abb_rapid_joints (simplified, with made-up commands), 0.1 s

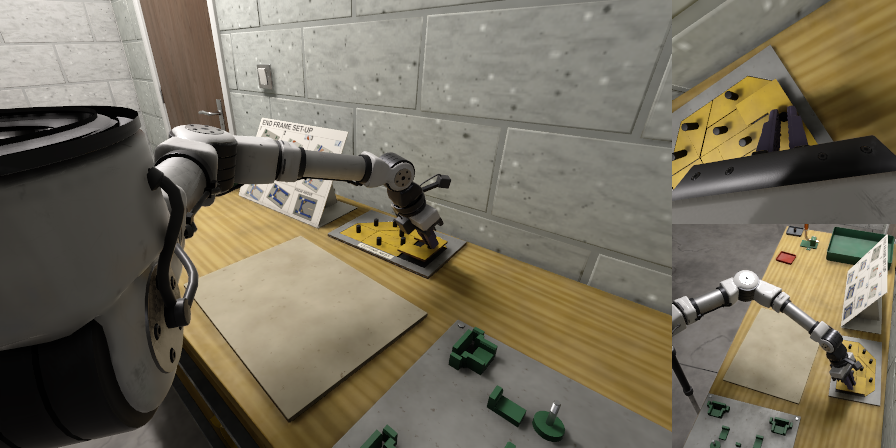R joints -58 89 104 80 91 45 -5, 905 155 50, 49 -16 -86, -31 -95 0, 12. Torso joints 680. Base. Camera 251 -205 472, 61 64 -46, 71 -70 -3
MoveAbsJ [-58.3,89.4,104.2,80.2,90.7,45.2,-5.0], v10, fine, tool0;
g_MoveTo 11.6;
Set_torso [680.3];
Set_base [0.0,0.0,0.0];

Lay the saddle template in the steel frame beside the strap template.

MoveAbsJ [-58.1,88.6,104.9,79.9,91.6,44.2,-5.4], v100, fine, tool0;
g_MoveTo 0.0;
